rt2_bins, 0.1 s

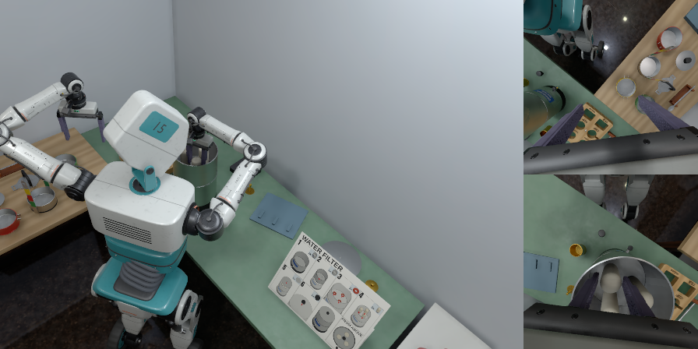R 457 -27 278, 0 1 -100, 13 99 1, 56. L 301 386 406, 0 0 -100, -32 95 0, 128. Base. Camera -756 -521 1586, 69 11 -72, 28 -95 11

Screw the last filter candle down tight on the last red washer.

0 128 128 128 128 128 128 182 128 128 128 128 128 128 0 128 128 128
